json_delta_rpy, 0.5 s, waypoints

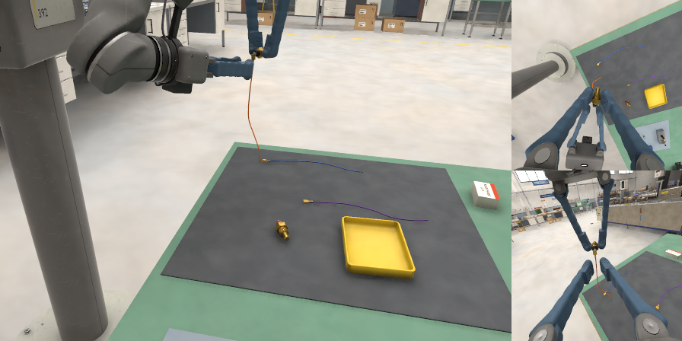R 528 -209 211, 63 75 -21, 77 -64 -1, 14. L 568 -163 237, -4 -5 -100, 77 -64 0, 16. Camera 582 -906 365, -3 89 -46, 100 4 3

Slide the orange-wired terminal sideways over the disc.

{"right": {"position": {"x": 16.8, "y": 24.1, "z": -5.0}, "rotation": {"roll": 3.0, "pitch": 3.6, "yaw": 0.1}}, "left": {"position": {"x": 0.0, "y": 0.0, "z": 0.1}, "grip": 0.00}}
